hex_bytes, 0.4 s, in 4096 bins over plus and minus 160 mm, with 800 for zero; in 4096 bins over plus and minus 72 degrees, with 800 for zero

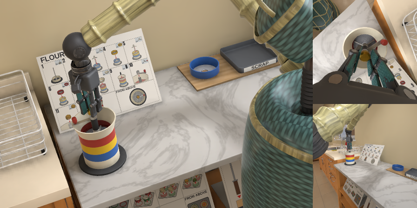R -322 979 1373, 0 100 1, -87 0 50, 26. Camera 1208, -6 58 81, 99 11 0

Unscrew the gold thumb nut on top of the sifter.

80A7FE7FC7FF801325D0B
